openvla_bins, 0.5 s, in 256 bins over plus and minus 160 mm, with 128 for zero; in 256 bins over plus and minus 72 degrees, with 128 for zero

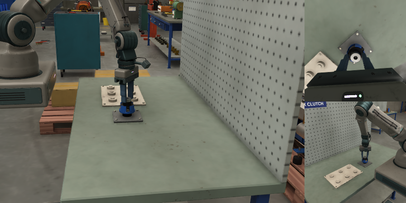R -98 -15 1310, -1 94 33, -42 29 -86, 42. Base. Camera 498, 2 -95 -33

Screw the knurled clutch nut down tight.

128 128 128 129 31 95 98 128 128 128
